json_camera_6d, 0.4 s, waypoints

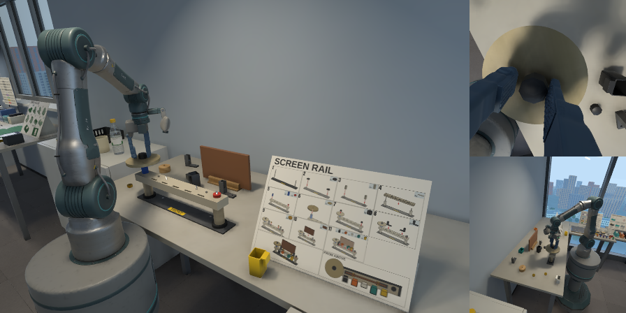R -365 -9 1265, 7 94 33, 96 -16 25, 39. Base. Camera 588, -7 -94 -34
{"arm": {"position": [-0.365, -0.009, 1.265], "rotation": [-0.288, -0.299, 0.910, 0.955, -0.157, 0.251], "gripper": 0.039}, "base": [0.000, 0.000, 0.000]}

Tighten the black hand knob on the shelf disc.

{"arm": {"position": [-0.376, -0.013, 1.277], "rotation": [-0.957, -0.038, 0.287, 0.282, -0.340, 0.897], "gripper": 0.047}, "base": [0.000, 0.001, 0.000]}
